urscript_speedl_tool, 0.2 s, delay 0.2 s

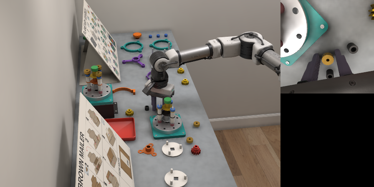R 55 926 1283, 0 100 0, -91 0 42, 34. Base. Camera 1740, -1 55 83, 100 3 0

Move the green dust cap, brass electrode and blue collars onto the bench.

speedl(in_tool([0.000, 0.001, -0.088, 0.00, 0.00, 0.00]), a=5)
rq_move(177)
set_base([0.000, 0.000, 0.00])
